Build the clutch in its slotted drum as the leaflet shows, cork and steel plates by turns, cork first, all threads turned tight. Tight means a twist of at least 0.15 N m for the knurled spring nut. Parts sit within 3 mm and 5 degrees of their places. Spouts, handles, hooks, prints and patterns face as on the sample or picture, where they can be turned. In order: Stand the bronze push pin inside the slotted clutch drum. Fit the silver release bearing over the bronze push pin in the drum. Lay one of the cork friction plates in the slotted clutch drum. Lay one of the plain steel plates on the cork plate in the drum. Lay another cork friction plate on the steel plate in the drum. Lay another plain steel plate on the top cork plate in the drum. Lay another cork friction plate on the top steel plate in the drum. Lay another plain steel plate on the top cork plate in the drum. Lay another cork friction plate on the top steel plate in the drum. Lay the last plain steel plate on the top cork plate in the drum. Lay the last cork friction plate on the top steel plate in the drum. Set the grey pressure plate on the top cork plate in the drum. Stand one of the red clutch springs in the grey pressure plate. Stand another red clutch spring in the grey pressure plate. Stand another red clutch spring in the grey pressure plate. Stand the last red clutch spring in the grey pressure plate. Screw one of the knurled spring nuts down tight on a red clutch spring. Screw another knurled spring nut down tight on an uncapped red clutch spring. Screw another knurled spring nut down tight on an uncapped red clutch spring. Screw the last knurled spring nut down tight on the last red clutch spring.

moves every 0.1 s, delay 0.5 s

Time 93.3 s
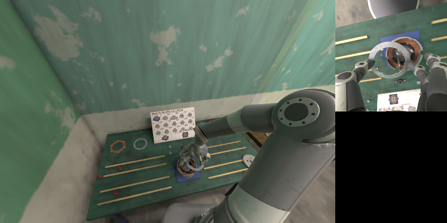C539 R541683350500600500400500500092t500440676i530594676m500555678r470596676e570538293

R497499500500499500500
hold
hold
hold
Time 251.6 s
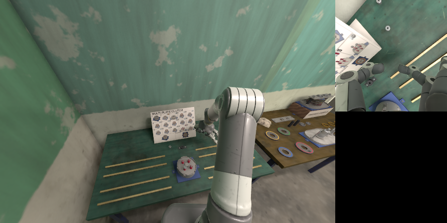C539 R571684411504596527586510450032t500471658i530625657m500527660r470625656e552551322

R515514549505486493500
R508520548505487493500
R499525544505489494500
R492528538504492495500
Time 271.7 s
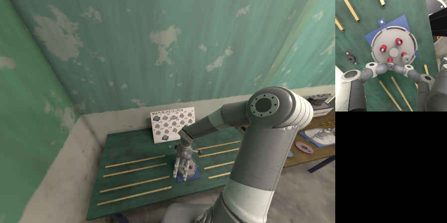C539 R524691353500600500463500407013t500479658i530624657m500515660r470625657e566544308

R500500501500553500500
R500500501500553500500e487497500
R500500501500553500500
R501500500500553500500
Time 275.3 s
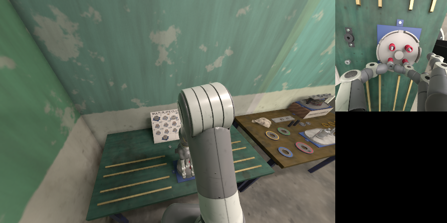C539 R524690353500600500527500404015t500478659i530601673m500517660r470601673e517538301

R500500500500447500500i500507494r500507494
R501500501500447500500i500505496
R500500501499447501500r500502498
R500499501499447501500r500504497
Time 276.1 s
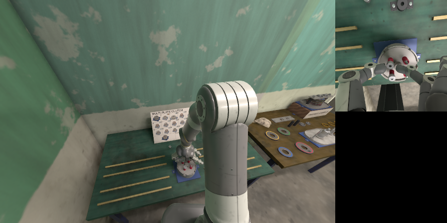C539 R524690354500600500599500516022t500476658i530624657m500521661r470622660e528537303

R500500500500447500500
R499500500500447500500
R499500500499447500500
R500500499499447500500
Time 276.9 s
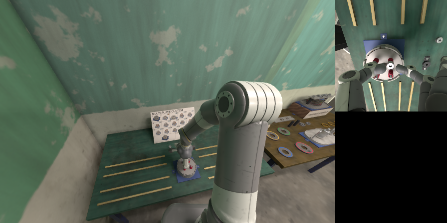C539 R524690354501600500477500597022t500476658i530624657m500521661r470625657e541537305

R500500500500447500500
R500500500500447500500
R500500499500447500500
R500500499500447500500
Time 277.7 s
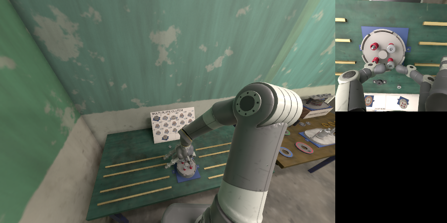C539 R524690354500600500404500470022t500476658i530624657m500522661r470625657e555540307

R501500500500450500500e520509503
R501500500500470500500
R500500500500490500500
hold
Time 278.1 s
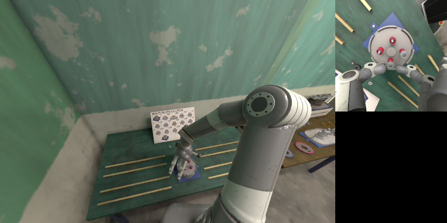C539 R524690353500600500457500410022t500476658i530624657m500522661r470625657e562543307

hold
R501501500t500504500m500495499
R501503500500502500500t500505500
R500502500500503500500m500495499
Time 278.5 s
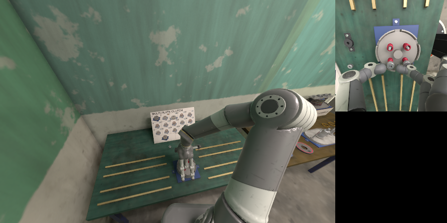C539 R524690353500600500514500401022t500476658i530624657m500522661r470625657e569546309

R500500500500507500500t500504500m500495500
R500500499500525500500t500498500m500495500
R499500499500543500500t500499500m500499500
R499500500500550500500t500503497i500497503m500494496r500497503
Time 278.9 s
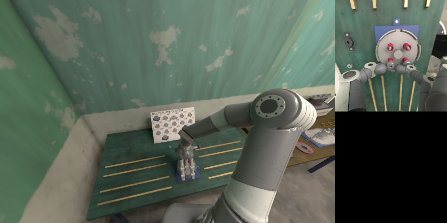C539 R524691353500600500513500401019t500478658i530624657m500520660r470625657e570546309

R499500501500551500500t500508495i500493506m500489493r500493506
R500500501500551500500t500511494m500485491
R500500501500551500500i500492506r500492506
R500500501500552500500t500512495i500492506m500483491r500492506
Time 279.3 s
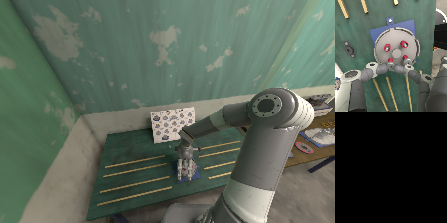C539 R524691353500600500486500401013t500479658i530624657m500515660r470625657e568545309

R500500501500552500500i500492506r500492506
R500500501500551500500t500511494i500492505r500492505
R500500501500551500500i500492505m500482490r500492505
R500500501500551500500i500492505r500492505
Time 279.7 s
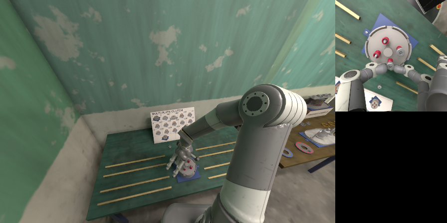C539 R524691353500600500420500440013t500479658i530618662m500516660r470619662e560542308

R501500501500551500500i500492505r500492505
R501500501500551500500i500493504r500492504
R501500501500551500500
R501500500500551500500
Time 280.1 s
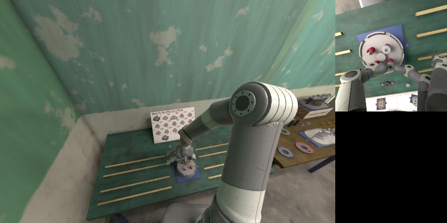C539 R524691354500600500403500524013t500480658i530608670m500516660r470608670e550539307

R501500500500551500500i500498501r500496502
R501500500500551500500e489499498
R501500500500551500500
R501500500500551499500
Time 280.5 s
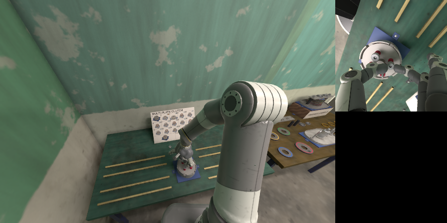C539 R524691354500600500441500581013t500480658i530600674m500516660r470599674e545538306

R501500499500551499500
R501500499500551500500
R501500499500551500500
R501500499500551500500
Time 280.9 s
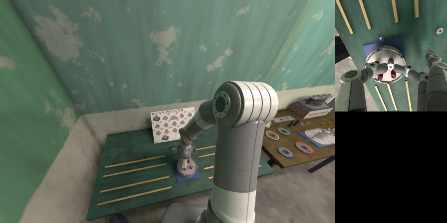C539 R524691354500600500515500599013t500480658i530598675m500516660r470595676e540538305

R501500499500551499500
R501500499500551499500
R500500499500551500500
R500500499500551500500
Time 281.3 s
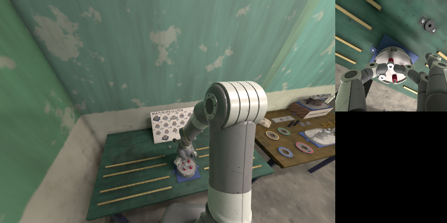C539 R524691354500600500581501559013t500480658i530598675m500516660r470595677e534537304

R500500499500551499500e488501498
R500500499500551499500
R500500499500551500500
R500500499500551500500
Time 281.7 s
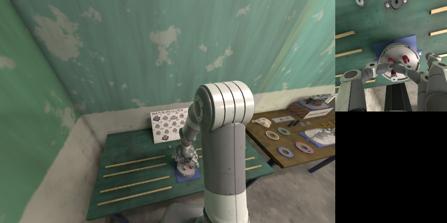C539 R524691354500600500599500484013t500480658i530598675m500516661r470595677e527537303

R500500500500548500500
R500500500500530500500
hold
hold
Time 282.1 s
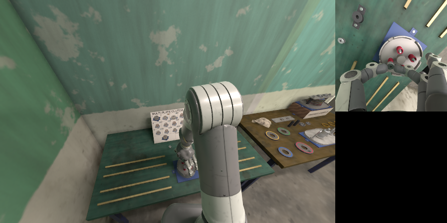C539 R524691353500600500559500419013t500480658i530598675m500516661r470595677e521538302

hold
R500498500t500506497m500491495
R500497500500499500500t500500501m500499500
R500497500500497500500t500498500m500502500
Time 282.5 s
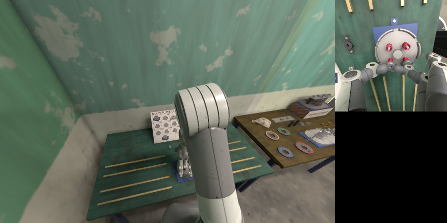C539 R524691353500600500506500400013t500480658i530598675m500516661r470595677e515538301

R500498500500492500500t500497500m500503500
R501500500500475500500t500495500m500505500
R501500500500457500500t500497500i500512493m500505500r500514493
R501500500500449500500t500499499i500519488r500518490
R500500500500448500500i500520487m500501499r500517490
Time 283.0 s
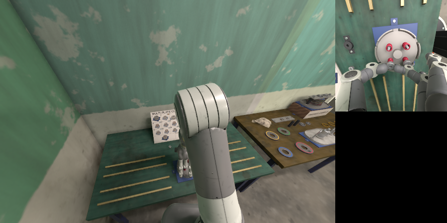C539 R524691353500600500507500400013t500480659i530598675m500516661r470595677e515538301

R500500501500448500500i500514490r500513491
R501500501500448500500i500509492r500512490
R500500500499448500500i500506495r500511491
R500499500499448500500
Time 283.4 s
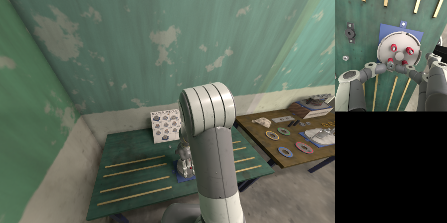C539 R524690353500600500543500410021t500476659i530600675m500520661r470597676e519538301

R500499501500448501500
R500500501500448501500
R500500501500449500500
R499500501500449500500
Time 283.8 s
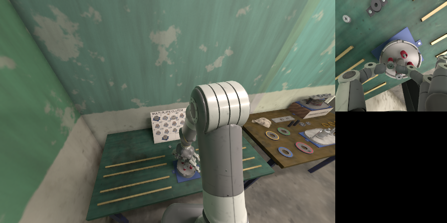C539 R524690354500600500595500468021t500476658i530620661m500521660r470617664e525537302

R499500500500448500500i500500499
R500500500500448500500e518501503
R500500500500448500500i500501499
R500500500499448500500i500505496
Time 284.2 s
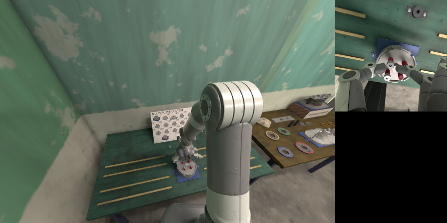C539 R524690354500600500589500546021t500476658i530624657m500521660r470624657e531537303

R499500499499448500500i500505496
R499500500500449501500i500503497
R500500500500449501500
R500500499500448500500
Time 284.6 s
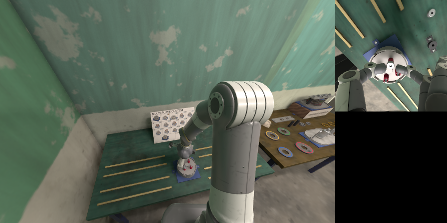C539 R524690354500600500529500596021t500476658i530622660m500521660r470624657e537537304

R499500499500448500500i500503497
R500500499500448500500
R501500499500448500500
R500500500500448500500
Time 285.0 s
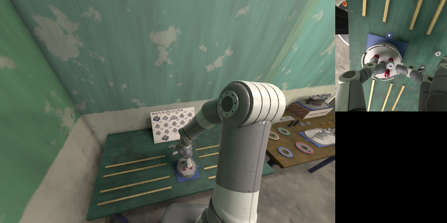C539 R524690354500600500443500582021t500476658i530624658m500521660r470624657e546538305

R500500500500448500500
R500500499500449500500
R500500499500448500500
R501500499500448500500
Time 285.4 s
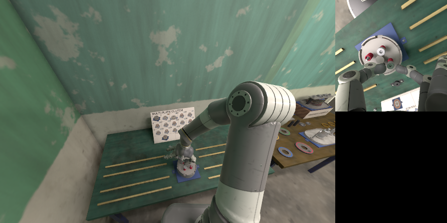C539 R524690354500600500403500526021t500476658i530622659m500521660r470624657e551539306

R501500500500448500500
R501500500500449500500
R500500500500448500500
R500500500500452500500
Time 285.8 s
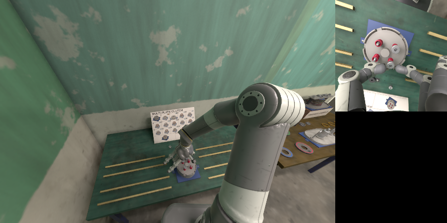C539 R524690354500600500414500449021t500476658i530623659m500521660r470624657e557541307

R500500500500470500500
hold
hold
hold
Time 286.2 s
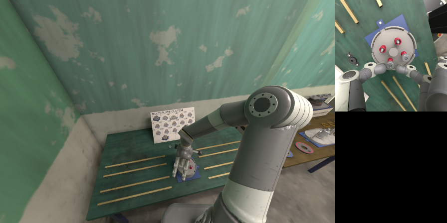C539 R524690353500600500477500403021t500476658i530623659m500521660r470624657e565544308

R501502500t500504500i500502498m500496500
R500503500500501500500t500505500m500495500
R500502500500503500500t500505500
R500501500500508500500t500504500m500495500e501501501
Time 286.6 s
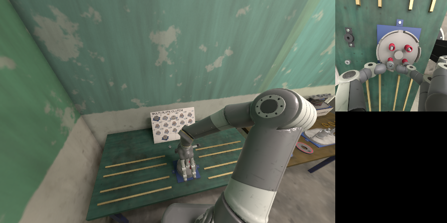C539 R524690353500600500524500403021t500476658i530623659m500521660r470624657e569546309

R500500499500524500500t500499500m500495500
R500500499500542500500m500499500
R499500500500550500500t500507496i500501499m500489494r500497503
R499500501500551500500t500515491i500498502m500479486r500493506
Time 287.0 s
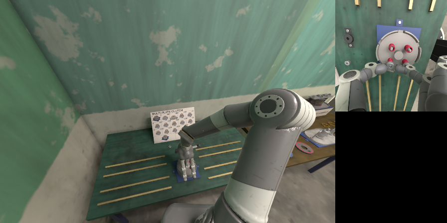C539 R524691353500600500523500403016t500478658i530622660m500518660r470624657e569546309

R500500501500551500500t500520487i500494505m500472479r500493506
R500500501500551500500i500492506m500471479r500492506
R500500501500551500500t500521487i500491506m500470478r500492506
R500500501500551500500i500493505r500492506
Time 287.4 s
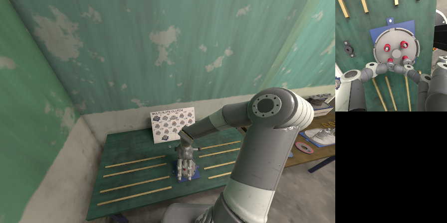C539 R524691353500600500487500401013t500479658i530622660m500515660r470624657e566545309

R500500501500550500500i500492505r500492505
R500500501500550500500i500492505m500469478r500492505
R501500501500551500500r500493504
R501500501500551500500i500494503r500492504
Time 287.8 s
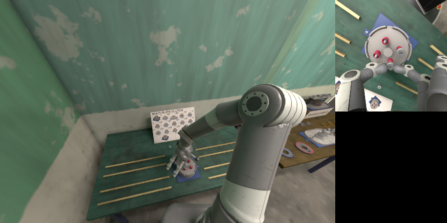C539 R524691353500600500421500439013t500480658i530616664m500516660r470617663e559542308

R501500501500550500500
R501500501500551500500i500496502r500494503
R501500501500551500500i500496502r500494503
R501500500500551500500
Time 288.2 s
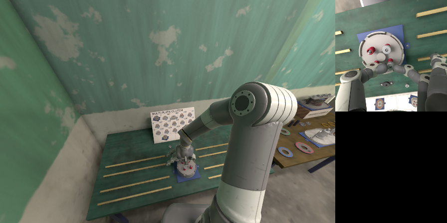C539 R524691354500600500402500522013t500480658i530605672m500516661r470606671e550539307

R502500500501550500500
R502500500500550500500i500497501
R502500500500551500500
R502500500500551499500e489499498
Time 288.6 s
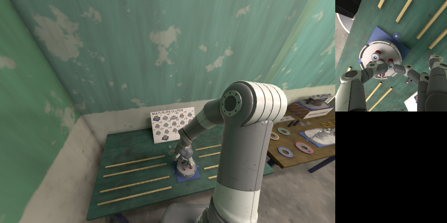C539 R524691354500600500439500579012t500480659i530600674m500516661r470600674e545538306

R501500499500550499500
R501500499500550500500
R501500499500551500500
R501500499500551499500
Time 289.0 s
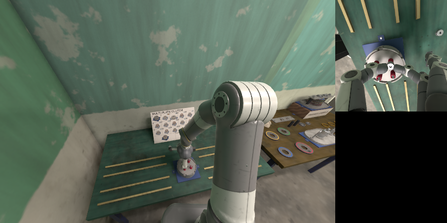C539 R524691354500600500512500599012t500480659i530597676m500516661r470595676e539538305

R501500499500550499500
R501500499500550500500
R501500499500551500500
R500500499500551499500
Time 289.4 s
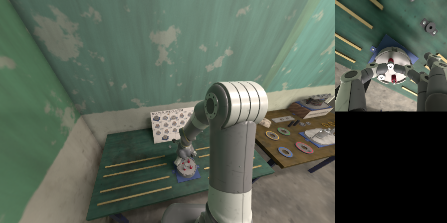C539 R524691354500600500578500562012t500480659i530595676m500516661r470595676e533537304

R500500499500551499500
R500500499500549500500
R500500499500537500500
R500500500500524500500
